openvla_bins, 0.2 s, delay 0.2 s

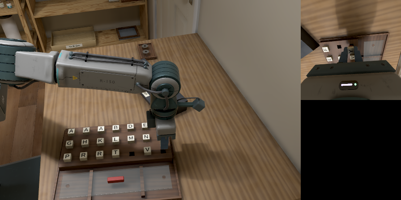R 38 117 795, 2 73 68, 8 68 -73, 19. Camera 697, -2 -73 -68

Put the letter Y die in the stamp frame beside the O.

129 96 153 129 157 157 21
